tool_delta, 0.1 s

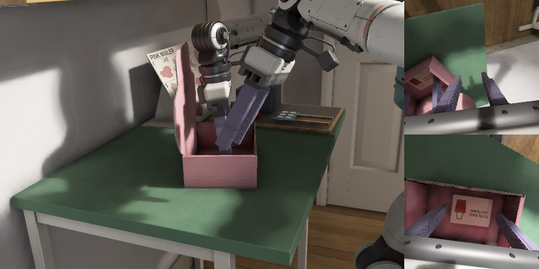R 44 356 885, 13 99 -2, -10 -1 -99, 122. L 38 255 697, -46 89 4, -41 -18 -89, 50. Camera 1200, -2 33 94, 100 5 0

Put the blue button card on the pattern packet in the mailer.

R511493448500500501500 L500500499
